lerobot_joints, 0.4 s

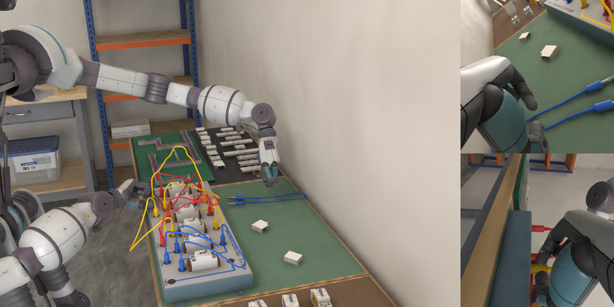R joints 23 28 -71 120 6 -19 -43, 369 228 59, 75 51 -42, -42 86 28, 0, tips 20 44 132, 28 70 134, 8 56 79. L joints 58 54 -58 68 106 -62 -67, 719 416 53, 1 -4 -100, -43 90 -4, 9, tips 24 -37 133, 26 -79 135, 9 -54 93. Torso joints 568. Base. Camera 1005 -1167 843, -24 89 -38, 97 24 -4
{"right_j1.pos": 22.8, "right_j2.pos": 28.1, "right_j3.pos": -70.9, "right_j4.pos": 120.3, "right_j5.pos": 6.5, "right_j6.pos": -18.6, "right_j7.pos": -42.8, "right_grip.pos": 0, "right_thumb_x.pos": 19.8, "right_thumb_y.pos": 44.1, "right_thumb_z.pos": 131.8, "right_index_x.pos": 27.8, "right_index_y.pos": 69.9, "right_index_z.pos": 134.2, "right_middle_x.pos": 8.4, "right_middle_y.pos": 55.6, "right_middle_z.pos": 79.0, "left_j1.pos": 57.7, "left_j2.pos": 53.8, "left_j3.pos": -58.0, "left_j4.pos": 68.4, "left_j5.pos": 106.3, "left_j6.pos": -61.6, "left_j7.pos": -67.1, "left_grip.pos": 7, "left_thumb_x.pos": 23.9, "left_thumb_y.pos": -37.2, "left_thumb_z.pos": 133.0, "left_index_x.pos": 26.1, "left_index_y.pos": -78.9, "left_index_z.pos": 135.2, "left_middle_x.pos": 8.7, "left_middle_y.pos": -54.2, "left_middle_z.pos": 92.9, "t1.pos": 568.2, "forward.pos": 0.0, "left.pos": 0.0, "turn_left.pos": 0.0}

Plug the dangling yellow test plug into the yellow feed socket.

{"right_j1.pos": 22.6, "right_j2.pos": 28.0, "right_j3.pos": -71.0, "right_j4.pos": 119.5, "right_j5.pos": 6.1, "right_j6.pos": -18.1, "right_j7.pos": -43.1, "right_grip.pos": 0, "right_thumb_x.pos": 26.7, "right_thumb_y.pos": 65.1, "right_thumb_z.pos": 121.1, "right_index_x.pos": 31.4, "right_index_y.pos": 49.9, "right_index_z.pos": 122.1, "right_middle_x.pos": 8.5, "right_middle_y.pos": 54.9, "right_middle_z.pos": 79.6, "left_j1.pos": 57.9, "left_j2.pos": 53.8, "left_j3.pos": -57.9, "left_j4.pos": 68.4, "left_j5.pos": 106.3, "left_j6.pos": -61.6, "left_j7.pos": -67.1, "left_grip.pos": 8, "left_thumb_x.pos": 24.0, "left_thumb_y.pos": -37.3, "left_thumb_z.pos": 133.0, "left_index_x.pos": 26.1, "left_index_y.pos": -79.2, "left_index_z.pos": 135.4, "left_middle_x.pos": 8.7, "left_middle_y.pos": -54.3, "left_middle_z.pos": 93.0, "t1.pos": 567.4, "forward.pos": 0.2, "left.pos": 0.1, "turn_left.pos": 0.0}
